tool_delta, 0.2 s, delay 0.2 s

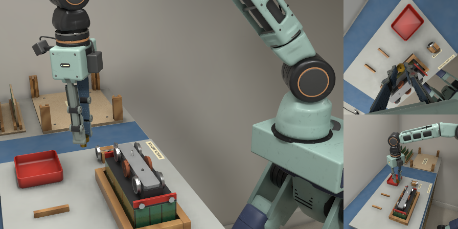R -185 395 896, 2 100 0, 18 -1 98, 25. Base. Camera 568, 0 37 93, 100 0 0

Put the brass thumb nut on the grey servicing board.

R518496581500501530496 B500500500
